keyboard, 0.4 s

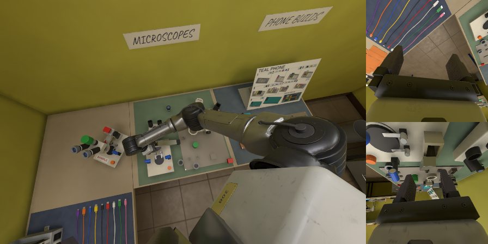R -160 765 159, 45 86 23, -46 0 89, 54. L -367 504 -238, 0 100 0, 64 0 77, 94. Base. Head -50 69. Camera 1646, 0 93 36, 100 0 0

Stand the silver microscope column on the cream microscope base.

R> d10 f6 w10 i1 e14 l2
